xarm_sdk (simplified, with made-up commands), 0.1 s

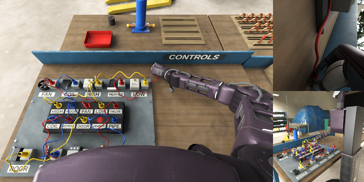R 580 -126 12, 78 -16 -60, 20 98 -1, 6, tips 13 26 105, 13 51 106, 6 37 62, -8 34 55, -18 33 50. Base. Head 0 62. Camera 115 -2 611, 47 0 -88, 0 -100 0
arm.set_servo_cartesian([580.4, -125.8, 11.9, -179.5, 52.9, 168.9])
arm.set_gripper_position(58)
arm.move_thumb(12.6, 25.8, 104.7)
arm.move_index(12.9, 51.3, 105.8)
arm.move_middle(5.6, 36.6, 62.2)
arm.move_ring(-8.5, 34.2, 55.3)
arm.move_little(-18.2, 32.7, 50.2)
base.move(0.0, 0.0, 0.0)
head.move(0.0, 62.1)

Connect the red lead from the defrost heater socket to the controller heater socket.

arm.set_servo_cartesian([580.5, -125.8, 11.8, -179.5, 52.9, 168.9])
arm.set_gripper_position(0)
arm.move_thumb(13.6, 37.8, 100.7)
arm.move_index(14.9, 39.3, 100.8)
arm.move_middle(5.6, 36.6, 59.2)
arm.move_ring(-8.4, 34.2, 53.3)
arm.move_little(-17.2, 32.7, 48.3)
base.move(-0.1, 0.1, 0.0)
head.move(0.1, 62.0)
